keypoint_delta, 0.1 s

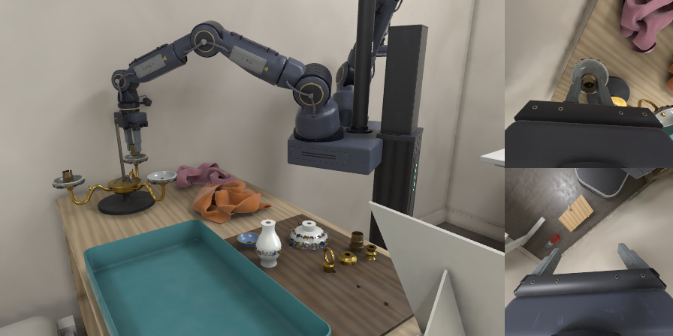R 534 84 1639, 0 100 0, -100 0 4, 110. L -409 284 1193, 0 100 0, 85 0 -52, 28. Base. Camera 430, -1 29 96, 100 2 0

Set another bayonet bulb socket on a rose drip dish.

R500500500 L500504499477500514524500485 B500500500
